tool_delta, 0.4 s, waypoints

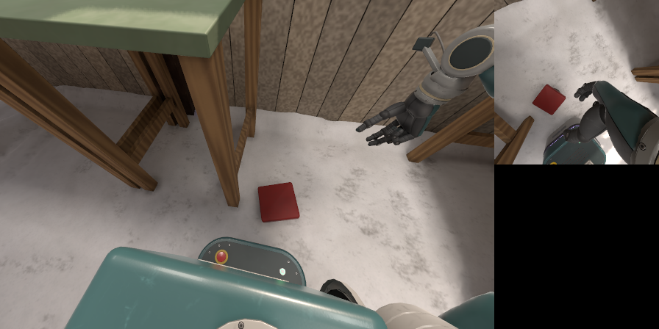R 334 349 311, -65 76 -5, 76 65 7, 72, tips 15 4 124, 24 91 125, 7 90 125, -10 40 66, -21 39 60. Base. Camera 930, 0 85 52, 100 0 0

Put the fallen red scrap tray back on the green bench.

R500565576500500500501t500500500i500500500m500500500r500500499l500500500 B500500500
